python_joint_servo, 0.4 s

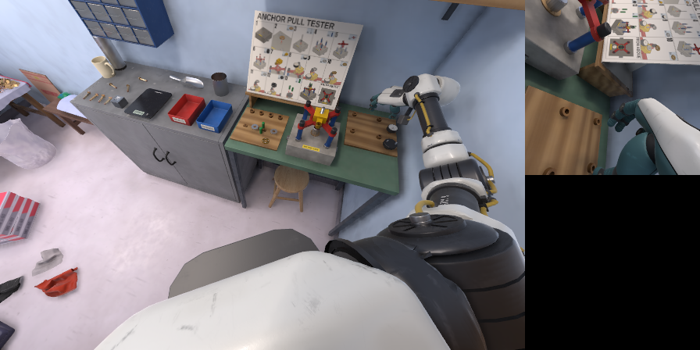R joints 24 58 65 65 -55 -60, 492 -677 969, 20 -41 -89, 90 44 0, 60, tips 15 9 124, 24 84 125, 6 84 126, -10 40 66, -22 39 59. Torso joints 398. Base. Camera 62 -28 1485, 49 -15 -86, -30 -95 0
arm.servo_j([0.418, 1.006, 1.132, 1.137, -0.967, -1.049])
arm.gripper.move(0.060)
arm.move_thumb(0.015, 0.009, 0.124)
arm.move_index(0.024, 0.084, 0.125)
arm.move_middle(0.006, 0.084, 0.126)
arm.move_ring(-0.010, 0.040, 0.066)
arm.move_little(-0.022, 0.039, 0.059)
torso.move(0.398)
base.move(0.000, 0.000, 0.000)

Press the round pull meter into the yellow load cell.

arm.servo_j([0.396, 1.037, 1.168, 1.165, -0.954, -1.024])
arm.move_thumb(0.016, 0.008, 0.124)
arm.move_middle(0.006, 0.085, 0.126)
arm.move_ring(-0.010, 0.041, 0.065)
arm.move_little(-0.021, 0.039, 0.059)
torso.move(0.353)
